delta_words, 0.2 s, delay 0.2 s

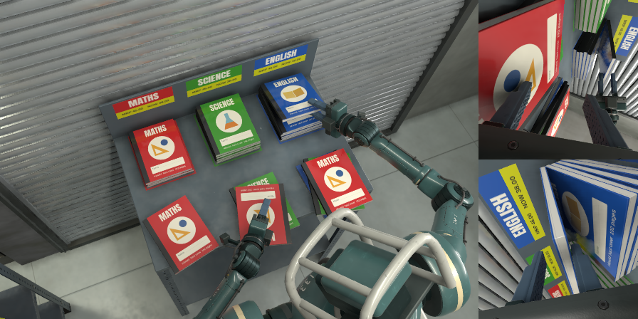R 259 1290 832, -67 34 66, 12 93 -35, 32. L 101 1354 501, 29 38 88, 12 -93 36, 65. Base. Camera 2302, 2 90 45, 100 -2 0

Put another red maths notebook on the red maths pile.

R right 3 down 20 near 8 tipnear 6 tipright 2 open 13 L left 4 up 5 near 37 tipaway 0 open 1 B500500500
